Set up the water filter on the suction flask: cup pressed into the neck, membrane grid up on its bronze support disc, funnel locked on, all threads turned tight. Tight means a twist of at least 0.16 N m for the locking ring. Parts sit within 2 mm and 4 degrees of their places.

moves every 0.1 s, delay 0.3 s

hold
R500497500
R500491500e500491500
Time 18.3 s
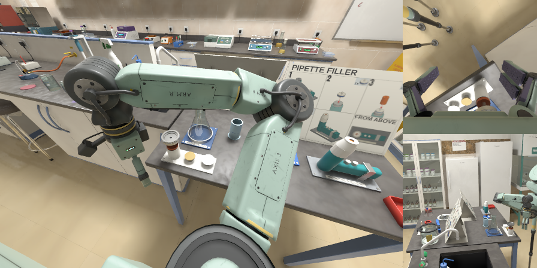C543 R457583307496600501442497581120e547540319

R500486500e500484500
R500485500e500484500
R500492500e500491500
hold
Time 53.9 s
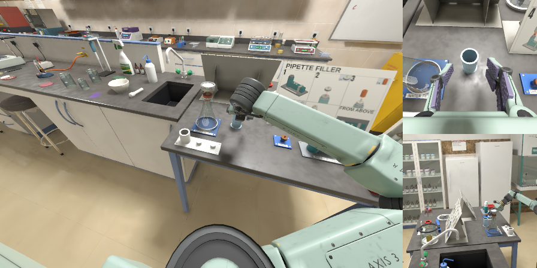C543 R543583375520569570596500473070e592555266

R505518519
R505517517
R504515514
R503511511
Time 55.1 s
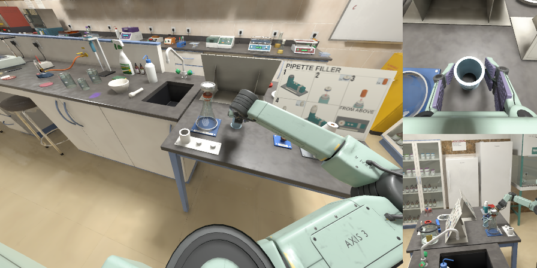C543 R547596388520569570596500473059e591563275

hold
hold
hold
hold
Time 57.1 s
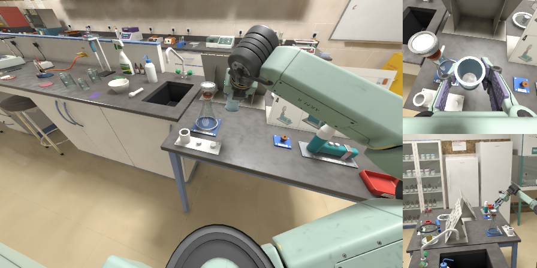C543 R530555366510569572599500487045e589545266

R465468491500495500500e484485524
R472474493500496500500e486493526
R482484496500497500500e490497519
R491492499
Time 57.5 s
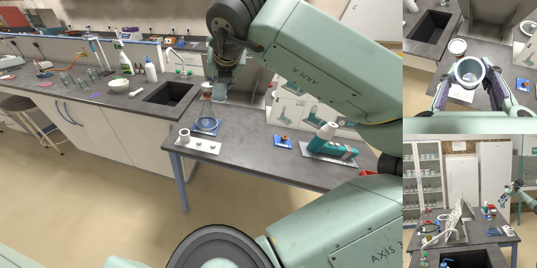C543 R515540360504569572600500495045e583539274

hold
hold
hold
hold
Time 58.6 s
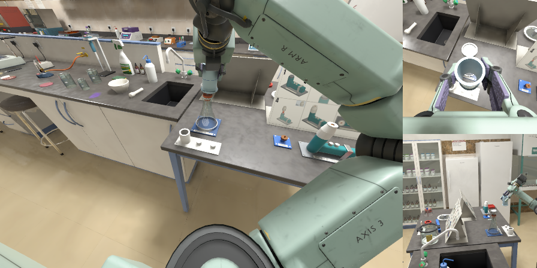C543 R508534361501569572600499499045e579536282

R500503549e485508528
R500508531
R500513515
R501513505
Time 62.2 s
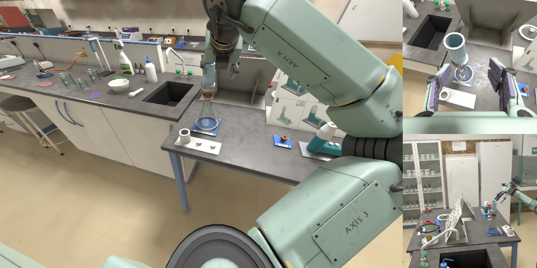C543 R519536368506570571600500491083e579541286

R537486493498509500500
R523491495499506500500
R512495498
R504499499499502499500
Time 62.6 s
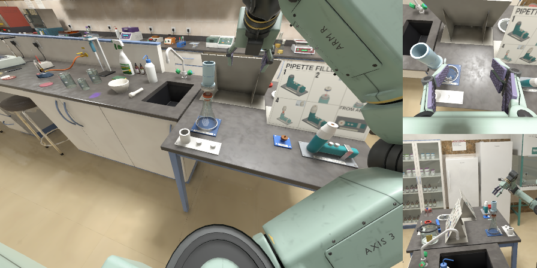C543 R539528364517573567597500475088e582539277

hold
R499500500500500500500
hold
B500499500
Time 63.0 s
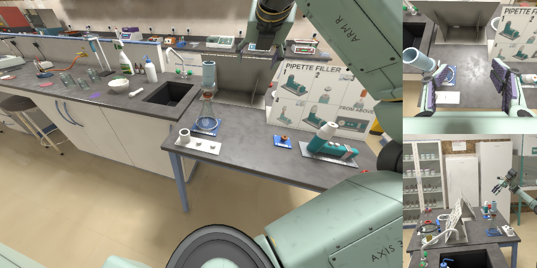C543 R543526363520573565596500470088e582537274

B501497500
B501494500
B502492500
R501500500 B502490500
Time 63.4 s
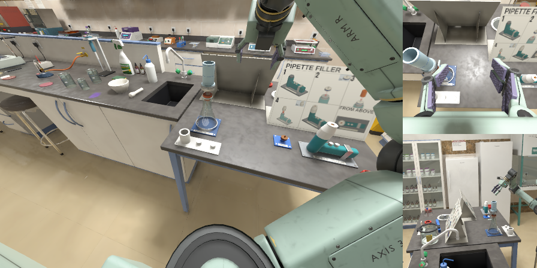C543 R543526363520573565596500471088e582537274

B503487500
B503485500
B504483500
B504480500
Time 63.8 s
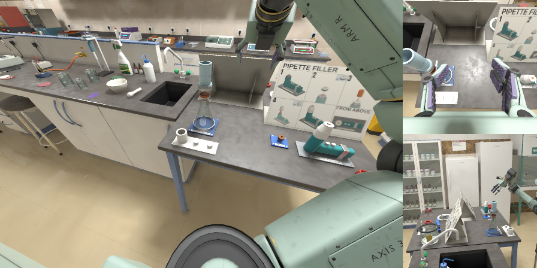C543 R543526363520573565596500471088e582537274

B505478500
B505476500
B506475500
B506473500
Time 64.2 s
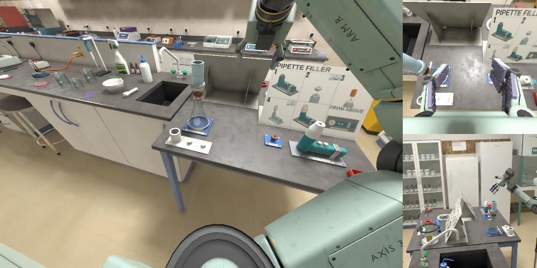C543 R543526363520573565596500471088e581537274

B506471499
B507468499
B507467500
B507466500
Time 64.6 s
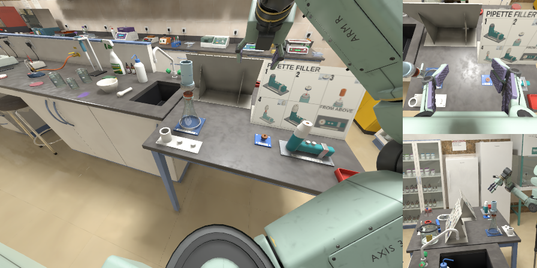C543 R543526363520573565596500471088e581537274

B508464500
B508462500
B509461500
B509460500
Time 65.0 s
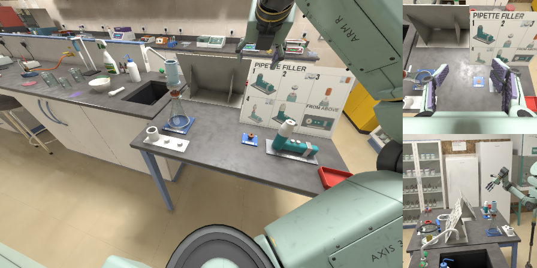C543 R543526363520573565596500471088e581537274

B509459500
B509458500
B509457499
B510455499
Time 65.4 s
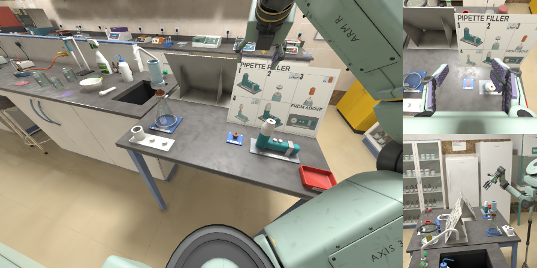C543 R543526363520573565596500471088e580537274

B510454500
B510454500
B510453500
B510452500
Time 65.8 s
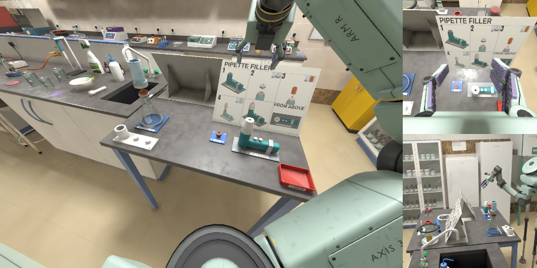C543 R543526363520573565596500471088e580537275

B511452500
B511452499
B510453499
B510453500
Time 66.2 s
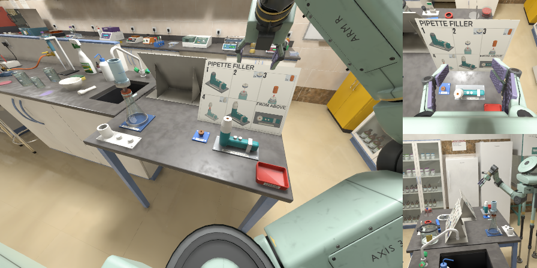C543 R543526363520573565596500471088e580537275

B510453500
B510452500
B510454500
B510454500
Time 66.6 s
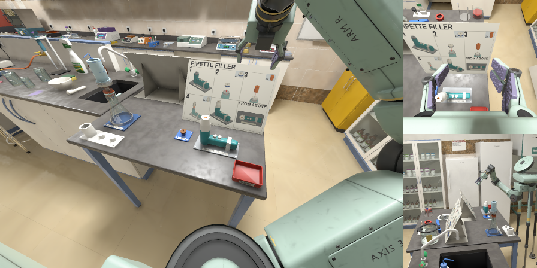C543 R543526363520573565596500471088e580537275

B510455500
B510455499
B510456499
B509457500
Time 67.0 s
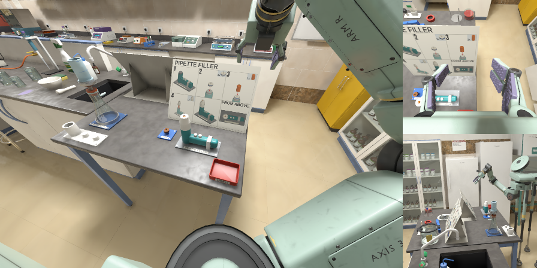C543 R543526363520573565596500471088e580537275

B509458500
B509459500
B509461500
B508462500
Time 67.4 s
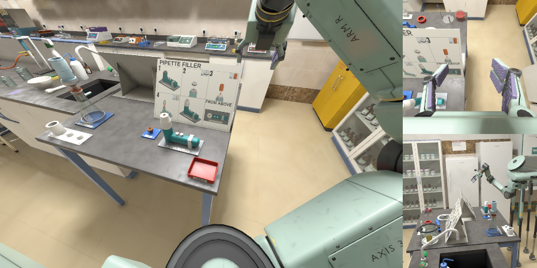C543 R543526363520573565596500471088e580537274

B508464500
B507466500
B507467500
B507469499
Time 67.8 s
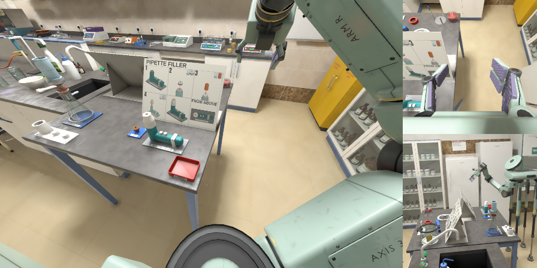C543 R543526363520573565596500471088e580537274

B507470499
B506473500
B505475500
B505476500
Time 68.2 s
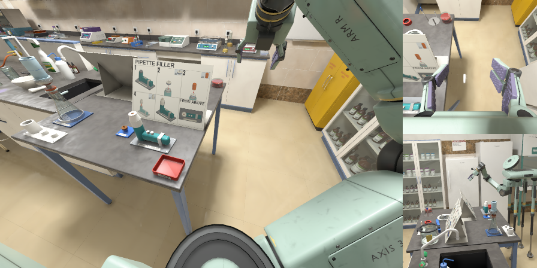C543 R543526363520573565596500471088e581537275

B505478500
B504481500
B504483500
B503485500
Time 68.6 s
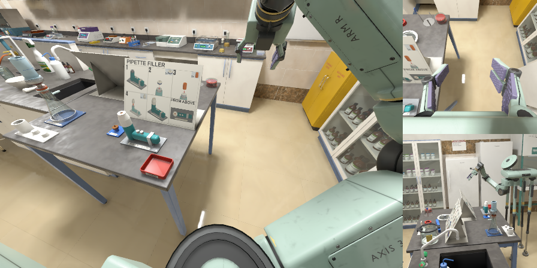C543 R543526363520573565596500471088e581537275

B503487500
B502490500
B502492500
B501494500
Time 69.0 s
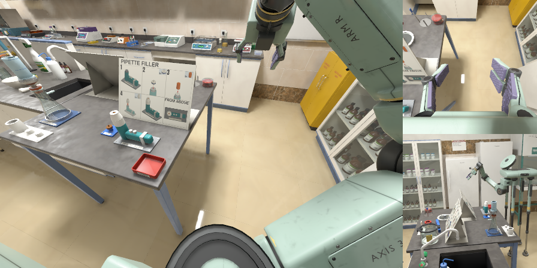C543 R543526363520573565596500471088e582537274

hold
hold
B502498502
B504496504
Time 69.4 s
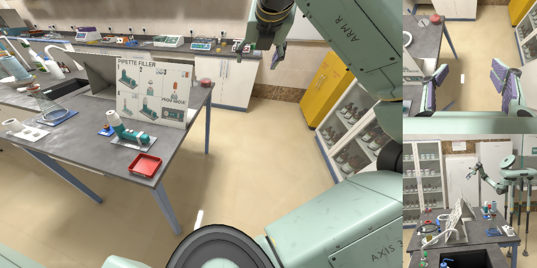C543 R543526363520573565596500471088e582537274

B507493506
B509491508
B511488511
B513485514
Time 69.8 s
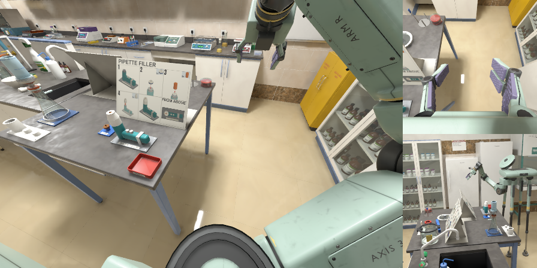C543 R543526363520573565596500471088e582537274

B516483516
B518481518
B520479520
B523477523
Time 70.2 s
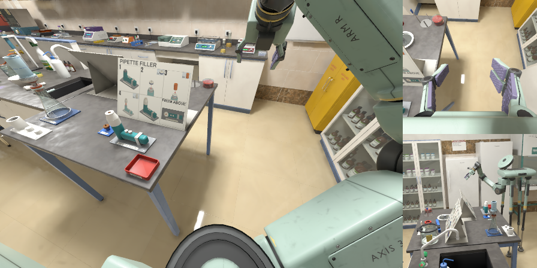C543 R543526363520573565596500471088e582537273

B525475525
B527473526
B528471528
B531469530
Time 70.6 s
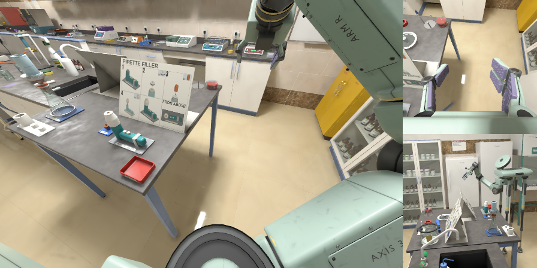C543 R543526363520573565596500471088e582537273

B533467533
B534466533
B536464535
B537462537
